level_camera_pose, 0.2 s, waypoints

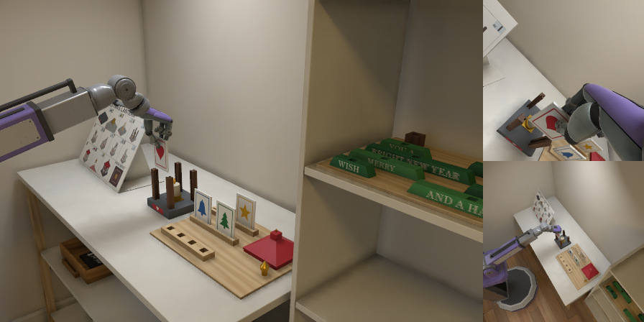R -257 453 1367, 9 100 -4, 72 -4 69, 0, tips 15 39 121, 23 54 121, 6 53 123, -8 29 63, -17 31 56. Base. Camera 1494, 0 35 94, 100 -1 0
R436613592509600496572496569000t500500500i500500500m500500500r500500500l500500500 B500500500

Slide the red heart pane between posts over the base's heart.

R435615592508600496572497569000t501517492i499492497m500491495r500500499l500500501
